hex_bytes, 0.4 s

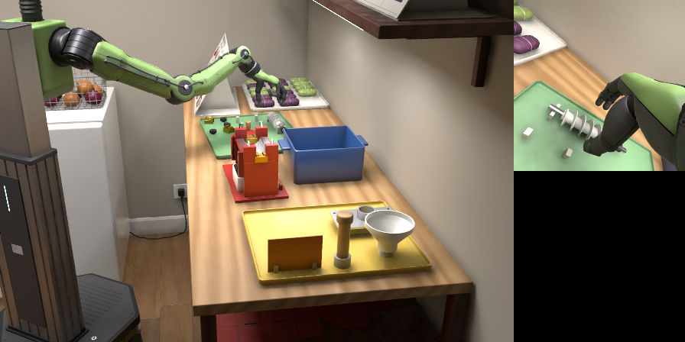R 48 652 2127, 9 100 -1, 97 -9 23, 63, tips 15 7 124, 24 84 125, 6 85 125, -10 40 66. Base. Camera 763, 0 40 91, 100 1 0

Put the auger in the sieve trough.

7CF8C88E78068137F97828008327FF8007E68027FF7E8802800800800800800800
